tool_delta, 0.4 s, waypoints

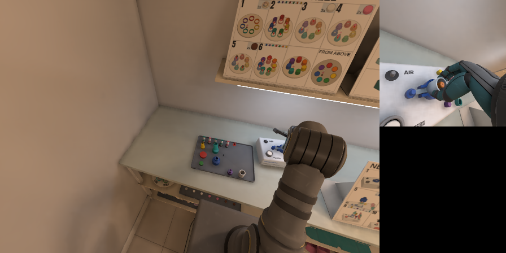R 515 623 415, 0 100 1, 84 0 55, 26, tips 13 19 104, 20 57 106, 5 58 105. Base. Head 17 49. Camera 734, 0 75 66, 100 0 0

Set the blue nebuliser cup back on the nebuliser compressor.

R501499483500500500507t500497500i500504500m500504500 B500500500
